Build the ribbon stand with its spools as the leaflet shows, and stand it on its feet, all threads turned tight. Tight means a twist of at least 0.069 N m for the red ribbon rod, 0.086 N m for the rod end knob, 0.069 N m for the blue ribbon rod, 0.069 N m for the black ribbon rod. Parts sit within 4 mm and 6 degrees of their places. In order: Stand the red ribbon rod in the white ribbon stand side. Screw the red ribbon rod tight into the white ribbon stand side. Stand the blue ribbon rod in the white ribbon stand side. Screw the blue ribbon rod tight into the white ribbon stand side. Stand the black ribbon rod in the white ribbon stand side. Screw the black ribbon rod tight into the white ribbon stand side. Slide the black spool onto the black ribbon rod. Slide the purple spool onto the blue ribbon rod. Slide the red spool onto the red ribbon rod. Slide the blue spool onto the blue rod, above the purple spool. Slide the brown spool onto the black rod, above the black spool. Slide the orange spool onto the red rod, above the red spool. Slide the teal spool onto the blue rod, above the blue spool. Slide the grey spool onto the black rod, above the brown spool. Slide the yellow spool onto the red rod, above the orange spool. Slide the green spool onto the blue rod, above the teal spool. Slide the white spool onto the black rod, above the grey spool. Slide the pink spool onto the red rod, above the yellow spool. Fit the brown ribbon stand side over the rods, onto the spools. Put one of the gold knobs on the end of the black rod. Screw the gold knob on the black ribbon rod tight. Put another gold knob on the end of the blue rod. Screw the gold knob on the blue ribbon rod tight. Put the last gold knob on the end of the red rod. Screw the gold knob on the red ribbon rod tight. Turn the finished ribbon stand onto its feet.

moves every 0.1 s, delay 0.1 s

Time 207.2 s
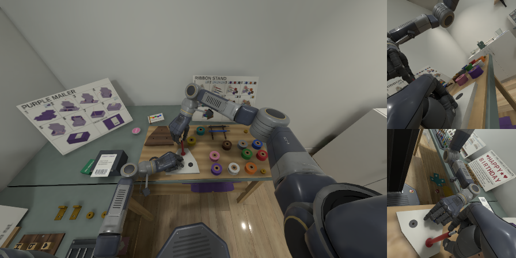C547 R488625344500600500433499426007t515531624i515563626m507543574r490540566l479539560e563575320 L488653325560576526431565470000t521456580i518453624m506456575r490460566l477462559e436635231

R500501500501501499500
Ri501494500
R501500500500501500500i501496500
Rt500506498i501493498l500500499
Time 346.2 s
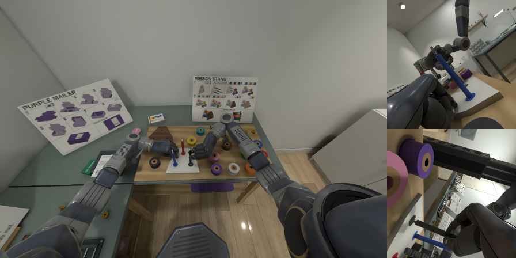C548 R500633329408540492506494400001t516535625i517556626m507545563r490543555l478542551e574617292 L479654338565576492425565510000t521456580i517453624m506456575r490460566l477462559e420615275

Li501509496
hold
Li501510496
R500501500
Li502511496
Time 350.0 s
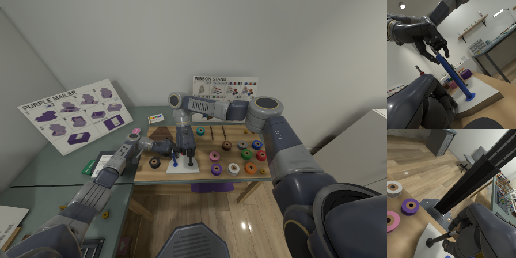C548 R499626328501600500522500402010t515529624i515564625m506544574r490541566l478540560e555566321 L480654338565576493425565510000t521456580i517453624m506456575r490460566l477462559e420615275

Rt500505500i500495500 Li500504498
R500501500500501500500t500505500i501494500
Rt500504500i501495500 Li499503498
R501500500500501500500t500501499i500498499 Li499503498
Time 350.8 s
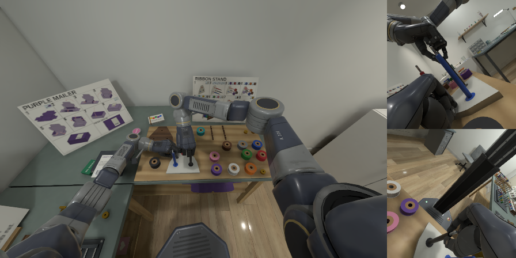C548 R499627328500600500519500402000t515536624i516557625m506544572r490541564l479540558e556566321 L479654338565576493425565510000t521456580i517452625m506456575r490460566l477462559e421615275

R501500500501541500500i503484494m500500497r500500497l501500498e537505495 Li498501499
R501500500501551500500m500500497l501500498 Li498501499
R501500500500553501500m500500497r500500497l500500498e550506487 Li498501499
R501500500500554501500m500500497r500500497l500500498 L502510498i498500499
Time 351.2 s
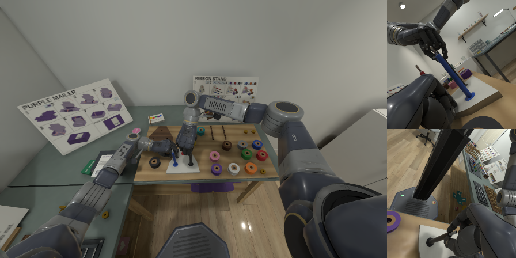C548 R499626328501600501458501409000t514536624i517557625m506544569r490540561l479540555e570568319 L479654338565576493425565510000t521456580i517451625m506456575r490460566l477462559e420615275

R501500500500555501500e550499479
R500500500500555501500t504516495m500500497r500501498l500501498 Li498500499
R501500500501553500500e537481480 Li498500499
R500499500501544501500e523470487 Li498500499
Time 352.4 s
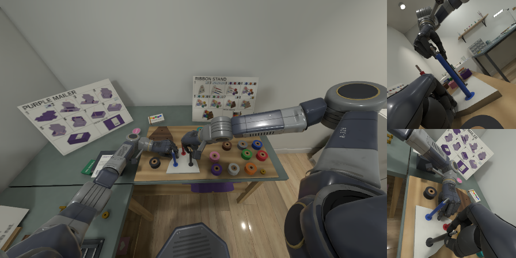C548 R499627328501600500417500556000t514536624i517557625m506545563r490543556l478541551e594547307 L479654338565576493425565510000t521456580i517449625m506456575r490460566l477462559e420615275

R500500500500543500500e476522517
R500499500500548500500e461516522
R500499500500552499500
R500500500501555499500t506516495e442519522
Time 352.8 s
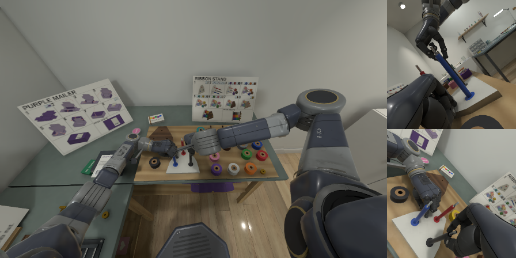C548 R499627328500600499475500597000t514536624i517557625m506545563r490543556l478541551e584556314 L479655338565576493425565510000t521456580i517449625m506456575r490460566l477462559e420615275

R500500499501553499500
R500499499500534499500e463512507 L503511498
R500499499499513499500
Li498500499
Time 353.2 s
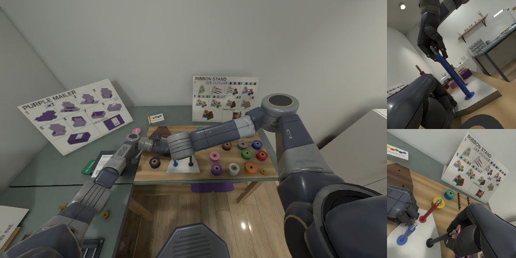C548 R499626328500600501535500594000t514536624i517557625m506545563r490543556l478541551e565563321 L479654338565576493425565510000t521456580i517449625m506456575r490460566l477462559e421615276

hold
Rt505513495i501488495
R500500500t502505499i500495499
R500500500500497499500t500499500i500501500
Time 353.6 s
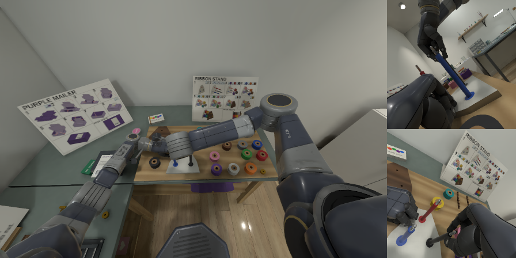C548 R499626328500600500536500593000t514536624i516558625m506545563r490543556l478541551e564563321 L479654338565576493425565510000t521456580i517449625m506456575r490460566l477462559e420615276

R500500500499479499500t500498500i501502500
R500500500499459500500t500497500i500503500e539486491
R502501500499448500500t500497500i500503500e552482484
R503501500499446500500t500497500e555481479 L504510498
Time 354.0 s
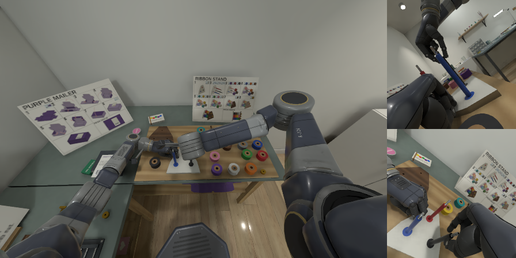C547 R498626328500600500495500600005t514533624i517560626m506545563r490543556l478541551e572560319 L479654338565576493425565510000t521456580i516448626m506456575r490460566l477462559e421615276

R503500499500449500500 Li499501499e503500500
R502500499500453500500m500499503r500499502l500499501
R501501499499459501500t501500500i499501500m500498504r500499504l500499503e519474484 Li499501499
R501499501499468501500t501500500m500499508r500497505l501498506
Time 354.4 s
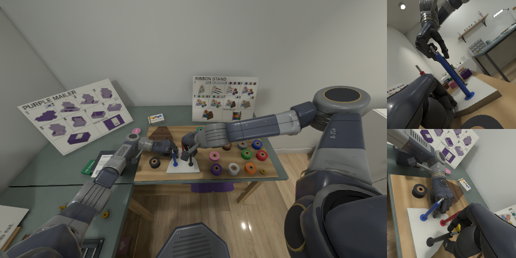C547 R499627328502600500428501570007t514531624i517562626m506544564r490542557l478541551e591552310 L479654338565576493425565510000t521456580i517449625m506456575r490460566l477462559e420615276

R501499502500474501500r500499506l500500504
R501500502500475501500m500500504l500500502
R501500502499475500500m500500502r500501503l500500502e503503499 Li499501499
R501500501499474500500m500500502r500500502 Li499501499
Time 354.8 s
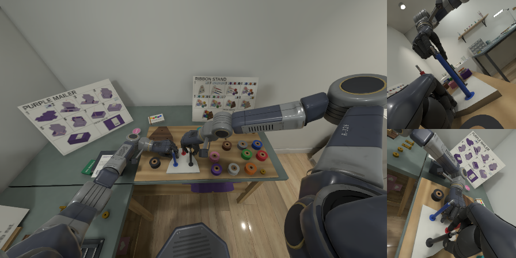C547 R499627328501600500406501535007t515531624i516563626m507543571r490540563l478540556e593543307 L479655338565576493425565510000t521456580i517449625m506456575r490460566l477462559e421615276

R500500500500472501500m500500502r500500502 Li499501499
R500500499500470501500m500500502l500500502e503538503
R500500499500466500500 Li499501499
R500500500500456500500e481529513 Li499501499
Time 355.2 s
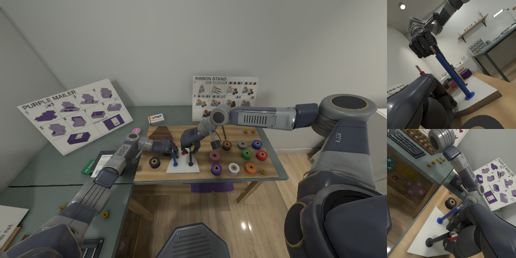C547 R499626328500600500400500492007t515531624i516563626m507543573r490540566l478540558e595555308 L479654338565576493425565510000t521456580i517449625m506456575r490460566l477462559e420614276

R500500500500448500500
R500500500500446500500l501499501e458513521
R500501500500446499500
R500500501500445499500e446500518
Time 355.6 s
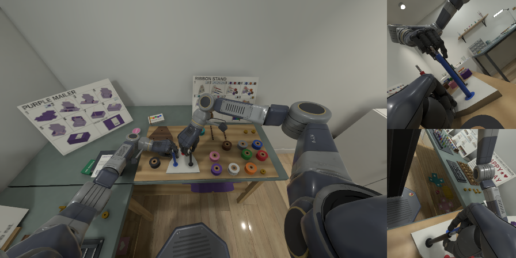C548 R499626328500600500433500425007t515531624i516563626m507543574r490540566l479539560e583565315 L479654338565576493425565510000t521456580i517449625m506456575r490460566l477462559e420614275

R500501500500445499500
R501501500501445499500e447492510
R501500500501454499500
R501499501501475499500
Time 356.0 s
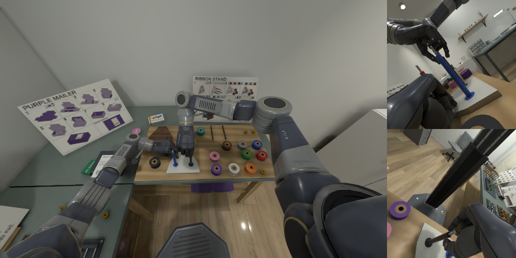C548 R499627328499600499500499400007t515531624i516563626m507543574r490540566l479539560e561566321 L479655338565576493425565510000t521456580i517449625m506456575r490460566l477462559e421615275

hold
hold
hold
hold
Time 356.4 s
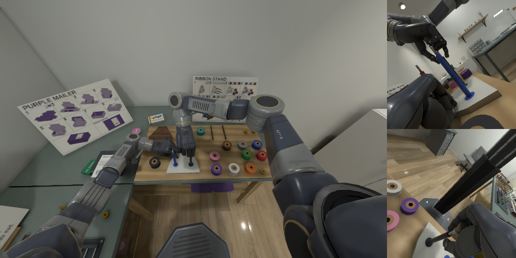C548 R499626328500600500522500402007t515531624i516563626m507543574r490540566l479539560e556564321 L479654338565576493425565510000t521456580i517449625m506456575r490460566l477462559e421615275

hold
Re499505500
Re500515499
Re501520498
Re499520498
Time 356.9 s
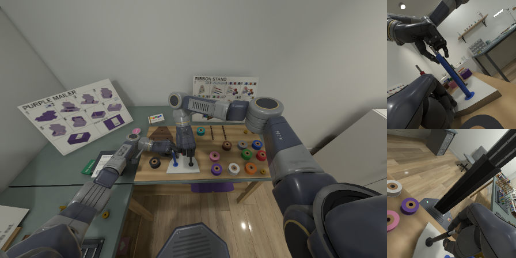C548 R499626328500600500522500402007t515531624i516563626m507543574r490540566l479539560e556567321 L479654338565576493425565510000t521456580i517449625m506456575r490460566l477462559e421615276

Rt500504500i500494500e498517498
hold
Rt500504500i500494500
R500500501500501500500t500504500i500499499e499493501
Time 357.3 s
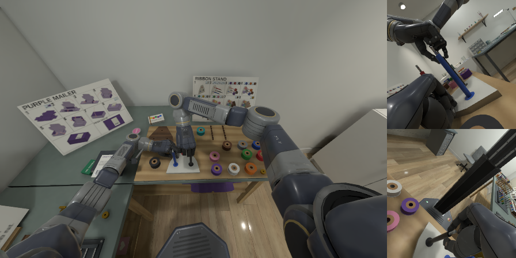C548 R499626328500600500522500402004t515533624i516560626m507543574r490540566l479539560e556574320 L479654338565576493425565510000t521456580i517449625m506456575r490460566l477462559e421615275

Rt500501500i500496499e500491501 Li499502499
R501500501500501500500t501507498i502489497m500500499r500500499l500501498
R501500500t501512495i503482494m500500497r500500497l500500497e500494501
R501500500500501500500t502515494i504480492l501500497e501491501
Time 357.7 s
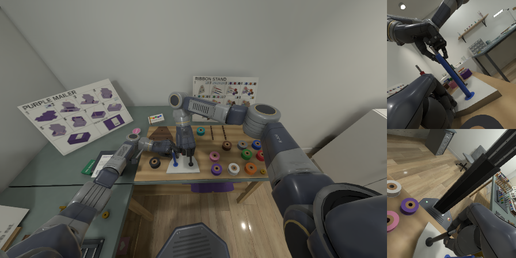C547 R499626328501600500521500402001t515535624i516559626m507543574r490540566l479539560e556572321 L479654338565576493425565510000t521456580i517449625m506456575r490460566l477462559e421615276

R501500501500507500500t501516494m500500497r500500497l501500497e505495500
R501500501500526500500m500500497r500500497e520503498
R502500501501544500500t502516495m500500497l500500498e539507494
R502500501501552501500m500500497r500500497l500500498
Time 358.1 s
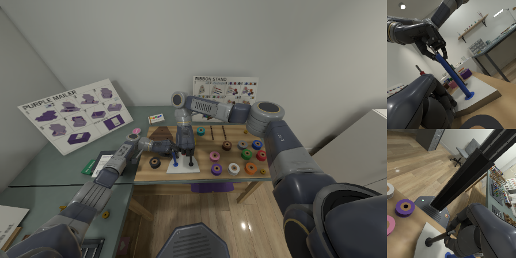C547 R499627328501600500503500400000t514536624i519557626m507543570r490540562l479539556e560570321 L479654338565576493425565510000t521456580i517449625m506456575r490460566l477462559e421615276

R502500501500555501500t506516495m500500497l500500498
R502500500500555501500
R501500500500555501500t508516495m500500497r500501498l500501498e550506477
R501500500500555501500
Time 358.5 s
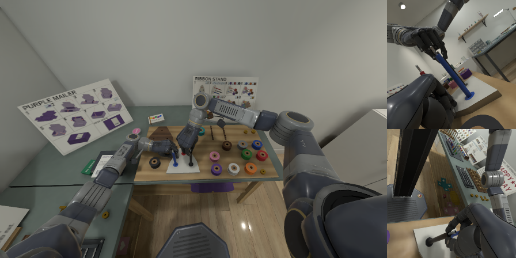C548 R499627328501600501430501428000t512536624i520556626m507543566r490540559l479539553e581576314 L479654338565576493425565510000t521456580i517449625m506456575r490460566l477462559e421615276

R501500500500553501500
R501500499500546501500t508517494m500501498r499501498l500501499e526486485
R501500499500540501500e518471492
R500500498500537500500e509474497
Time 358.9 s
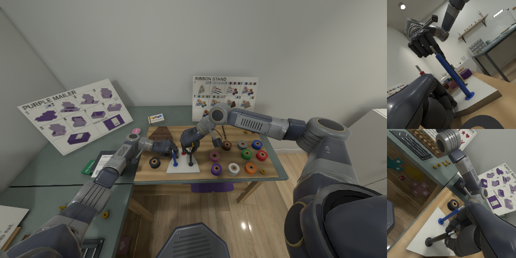C548 R499627329501600500400501497000t513536624i520556626m507544564r490541557l479540552e597572306 L479654338565576493425565510000t521456580i517449625m506456575r490460566l477462559e420615276

R500500497500536500500t509517494m500501500r500502499l500501499e503495498
R500500498500537501500
R499500498500538501500
R498500498500541500500
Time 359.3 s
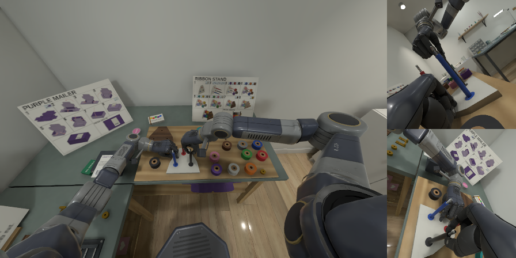C548 R499627329501600500414501551000t514536624i520556626m507545563r490543556l478542551e599567305 L479654338565576492425565510000t521456580i517450625m506456575r490460566l477462559e420615276

R498500498500545500500t510517494 Li499501499
R498500498501549501500 Li499501499
R498500499501552500500e447517523
R497500499501554500500e439513522
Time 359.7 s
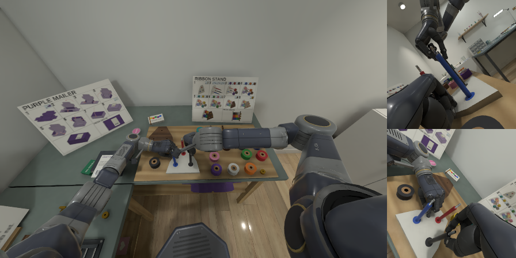C548 R499627328500600500464501593000t514536624i520556626m507545563r490543556l478542551e587575311 L479654338565576493425565510000t521456580i517450625m506456575r490460566l477462559e420615276

R497500499501554500500e439499519
R497499499501537500500e458489513 Li499500499
R497499500500515499500
hold
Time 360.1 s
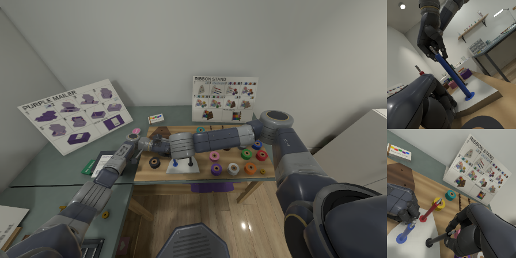C547 R499626328500600500533500594000t514536624i520556626m507545563r490543556l478542551e566576319 L479654338565576493425565510000t521456580i517450625m506456575r490460566l477462559e421615276

hold
R500500500
R500500500
Li499500499
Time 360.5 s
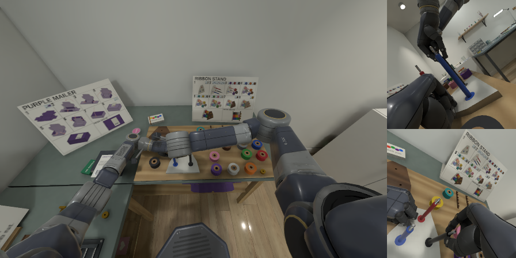C547 R499626328501600500536500593000t514536624i520556626m507545563r490543556l478542551e565575319 L479654338565576493425565510000t521456580i517450625m506456575r490460566l477462559e420615276

hold
Rt506512496i499486495
R497500501t501504499i499496499e498497501
R496500501501494501500t500499500i501501500e502487502
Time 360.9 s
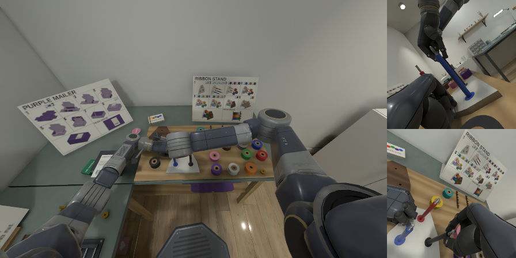C547 R500626328501600500536500593000t516536624i519556626m507545563r490543556l478542551e565575319 L479654338565576493425565510000t521456580i517449625m506456575r490460566l477462559e420615276

R496500501500474501500t500498500i502502500e522477499
R499501500499456500500t501497500i501503500e545484491
R502500499500448500500t500496500i500505500 Li499501499
R502499499500446501500e559488477 Li499502499
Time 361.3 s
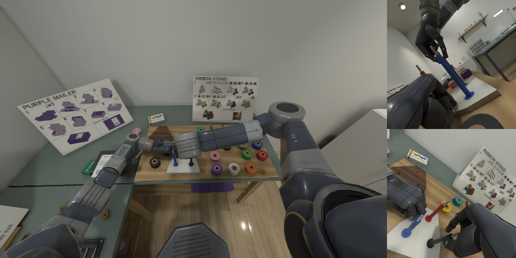C548 R499627328501600499501501600004t515533624i520559626m507545563r490543556l478542551e575568318 L479654338565576493425565510000t521456580i516448626m506456575r490460566l477462559e421615276

R502500500499448501500i498503500m500499505r500499502l500499501
R501500499499451501500i497502500m500498507r500498506l501498505e535473480 Le503501501
R500500500500458501500m500498507r500498504l500498504e517457488 Li499501499
R500499501500467501500i498500500m500500506r500498507l501498506e503454494
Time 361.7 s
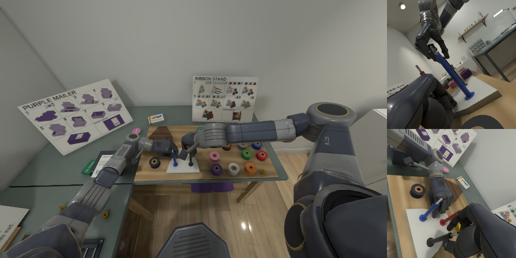C547 R498627328502600499430502572008t515530624i518563626m507544567r490542558l478541552e594560309 L479654338565576493425565510000t521456580i517449625m506456575r490460566l477462559e420615276

R501499501500472501500m500500502e498467496
R501499502500473501500m500500502r500499505l501500504e502488497
R501499502500473501500m500500502r500500502l500500502
R500499501500471501500
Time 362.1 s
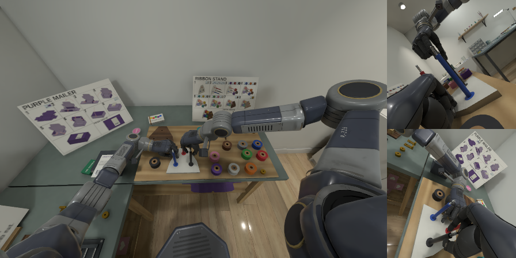C547 R499627328502600500406502533008t515530624i516563626m507543572r490540565l479539558e594547307 L479654338565576493425565510000t521456580i517449625m506456575r490460566l477462559e421615276

R500500499499469501500i499500500
R500500499499466500500e493531507
R500500500500457500500
R500500500500449500500e468522518
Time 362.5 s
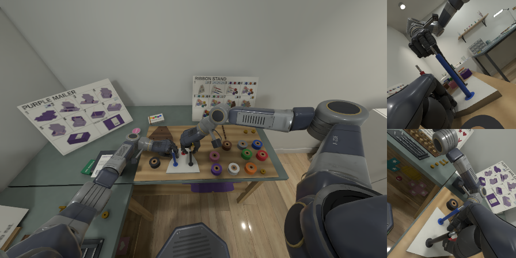C547 R498626328501600500401501487008t515530624i515563626m507543574r490540566l478539559e594561308 L479654338565576493425565510000t521456580i517449625m506456575r490460566l477462559e420615275

R500501500500446500500
R500501500500445500500e451503521
R500501500500445499500
R501500500500445499500e445493515
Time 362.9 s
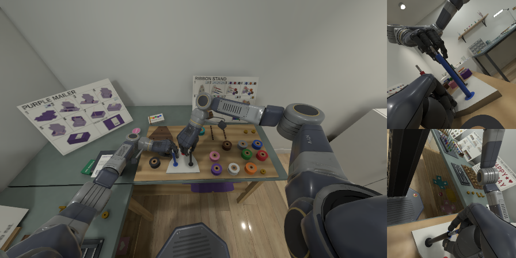C548 R498626328500600500440500420008t515530624i515563626m507543574r490540566l478539559e578567317 L479654338565576493425565510000t521456580i517449625m506456575r490460566l477462559e420615275

R501500500500445499500
R501500501501452499500
R501500501501473499500e476494502 Li500502499
R501500501
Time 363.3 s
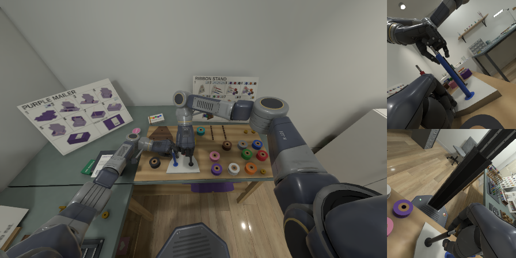C548 R499626328499600499515499401008t515530624i515563626m507543574r490540566l478539559e558566321 L479654338565576493425565510000t521456580i517449625m506456575r490460566l477462559e421615275

hold
hold
Li500502499
Li500502499
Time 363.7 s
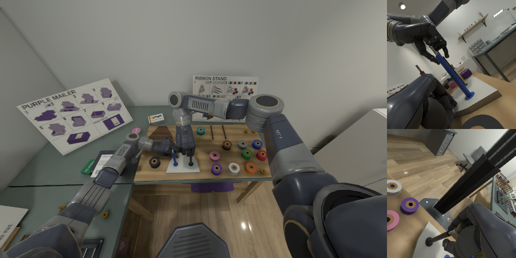C548 R498626328500600500522500402008t515530624i515563626m507543574r490540566l478539559e555564321 L479654338565576493425565510000t521456580i517449625m506456575r490460566l477462559e420615275

Re499504500 Li500502499
R501500500500499500500e500510499
Re499514499
Rt500505500i501493500
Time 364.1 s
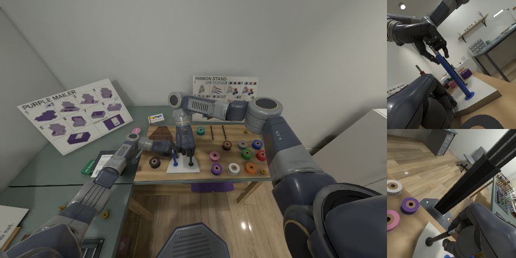C548 R498626328500600500522500403008t515530624i515563626m507543574r490540566l478539559e555566321 L479654338565576493425565510000t521456580i517449625m506456575r490460566l477462559e421615275

R501500500500501500500 Li500503499
Rt500505500i501493500
R501500500501501500500t500505500i500498499e502494500
Rt500505500e499493501
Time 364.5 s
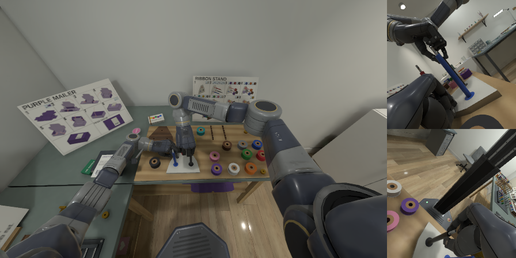C548 R499626328501600500521500402002t515535625i516559627m507543574r490540566l478539559e556569321 L479654338565576493425565510000t521456580i517449625m506456575r490460566l477462559e421615275

R501501501500501500500t500505498i501490497e500495500
Rt501510496i503482495m500500497r500500498l501501498e500495500
R501500500500501500500t502515494i504477492r500500497
R501500501500511500500t502516494m500500497l501501497
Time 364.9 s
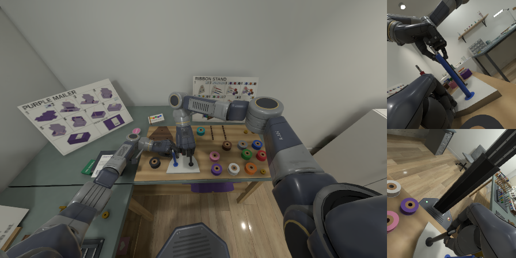C547 R499626328501600500520500402000t515536624i516557626m507544572r490540565l479539558e556566321 L479654338565576493425565510000t521456580i517449625m506456575r490460566l477462559e421615276

R501500501500531501500m500500497r500500497e525505498 Li500503498
R502500501501546501500m500500497r500500497l500500498
R502500501500552500500m500500497l500500498
R502500501500555501500m500500497r500500497l500500498
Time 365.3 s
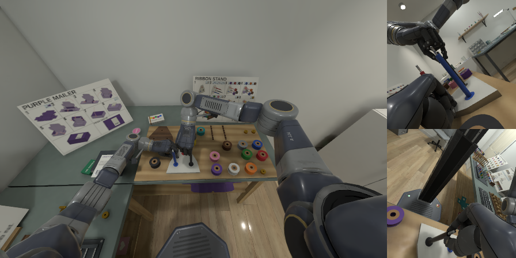C548 R499626328501600501471501404000t515536624i516556626m507544568r490540561l479540555e566568320 L479654338565576493425565510000t521456580i517449625m506456575r490460566l477462559e421615275

R501500500500555501500e553506480
R501500500500555501500t503517494i504481492m500500497r500501497l500501498
R501500500500555500500e543492478
R501500499500551501500
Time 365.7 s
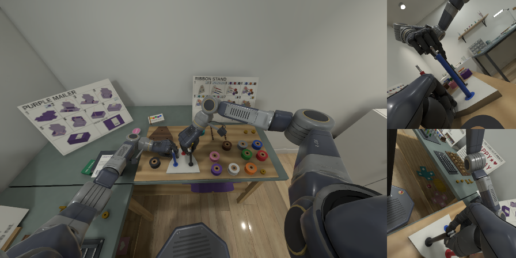C548 R498627329501600500410501457000t513536624i522555626m507544565r490541558l479541553e587571312 L479654338565576493425565510000t521456580i517449625m506456575r490460566l477462559e420615275

R502500498500543501500t507517494i495483492m500501498r499501499l500501498e523474487
R501499498500536501500t511515494i493484492
R500499498500533500500t507513495i492487494r500501499
R500499498500531500500e494461501
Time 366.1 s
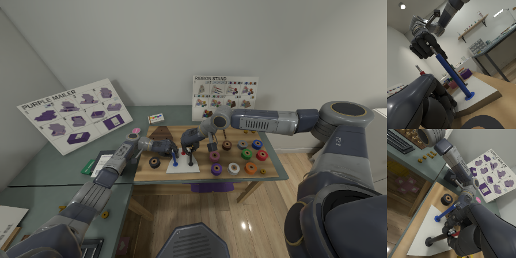C548 R499626329501600500402501518000t508540622i525552625m507545563r490542557l478542551e597560306 L479654338565576493425565510000t521456580i517450625m506456575r490460566l477462559e420615275

R500499499501529501500i497484493r500501499
R500499500501528501500
R501499500500529500500
R500499499500535500500
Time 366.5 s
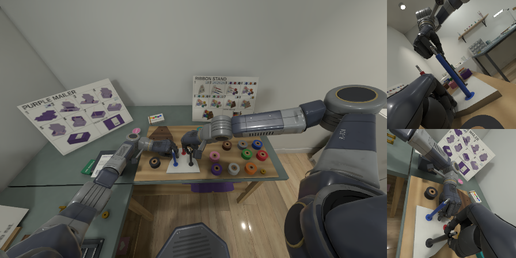C548 R499627328501600500419500558000t507538622i523552625m507545563r490542556l478542551e595549307 L479654338565576493425565510000t521456580i517450625m506456575r490460566l477462559e421615276

R500499499500540500500e479519515
R499499499500545500500
R499499499500551500500e452517524 Li500502499
R499499499501554500500e442516522 Li500502499
